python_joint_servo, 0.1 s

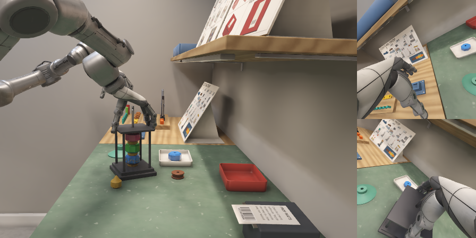R joints 131 67 -117 110 -88 46 -113, 584 -132 153, 2 12 -99, 100 7 3, 104, tips 8 -14 132, 25 109 135, 7 109 136, -11 109 131. L joints 83 75 -49 124 78 -91 68, 603 249 216, 0 0 -100, -100 -1 0, 104, tips 9 10 133, 25 -112 135, 6 -113 135, -11 -113 131. Torso joints 523. Base. Camera 352 -1077 360, 38 91 -18, 93 -38 3
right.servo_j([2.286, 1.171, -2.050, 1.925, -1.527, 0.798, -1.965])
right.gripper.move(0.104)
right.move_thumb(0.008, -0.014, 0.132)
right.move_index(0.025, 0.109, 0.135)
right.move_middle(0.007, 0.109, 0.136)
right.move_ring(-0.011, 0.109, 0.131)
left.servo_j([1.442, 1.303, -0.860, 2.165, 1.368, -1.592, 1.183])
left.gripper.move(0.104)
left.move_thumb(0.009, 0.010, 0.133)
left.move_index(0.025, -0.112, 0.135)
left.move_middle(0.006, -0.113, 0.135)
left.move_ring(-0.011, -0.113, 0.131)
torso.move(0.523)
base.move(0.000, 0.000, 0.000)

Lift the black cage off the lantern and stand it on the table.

right.servo_j([2.299, 1.182, -2.039, 1.919, -1.509, 0.813, -1.985])
right.gripper.move(0.092)
right.move_thumb(0.007, 0.003, 0.136)
right.move_index(0.024, 0.100, 0.137)
right.move_middle(0.007, 0.105, 0.136)
right.move_ring(-0.011, 0.106, 0.132)
left.servo_j([1.442, 1.304, -0.860, 2.166, 1.368, -1.592, 1.184])
